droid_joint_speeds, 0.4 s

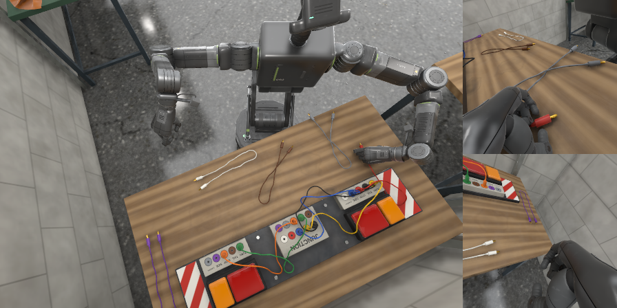R joints 131 87 -87 112 -102 95 -138, 422 -469 1042, 0 0 -100, 92 -38 0, 15, tips 17 26 107, 17 68 108, 6 43 74, -10 40 66, -22 39 59. L joints 84 75 -83 90 129 -87 -63, 380 359 819, -39 -5 -92, -14 99 0, 15, tips 17 -25 107, 17 -68 108, 6 -43 75, -10 -41 66, -21 -39 59. Torso joints 187. Base. Camera 731 -208 1781, -31 -5 -95, -4 100 -4

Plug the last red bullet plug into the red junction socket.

[0.00, 0.00, 0.00, 0.00, 0.00, 0.00, 0.00, 0.85, 0.000, 0.000, 0.000, 0.000, 0.000, 0.000, 0.000, 0.000, 0.000, 0.000, 0.000, 0.000, 0.000, 0.000, 0.000, -0.02, 0.00, 0.00, 0.00, 0.00, 0.02, -0.02, 0.84, 0.000, 0.000, 0.000, 0.000, 0.000, 0.000, 0.000, 0.000, 0.000, 0.000, 0.000, 0.000, 0.000, 0.000, 0.000, 0.000, 0.000, 0.000, 0.000]
